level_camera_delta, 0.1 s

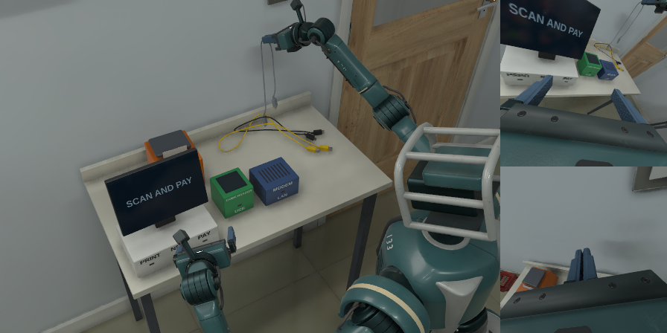R 39 795 1425, -70 42 58, 65 3 76, 3. L -119 961 779, -1 41 91, 96 -25 13, 110. Base. Camera 1182, -1 68 73, 100 2 0

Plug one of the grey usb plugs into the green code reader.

R500500500500500500497 B500500500
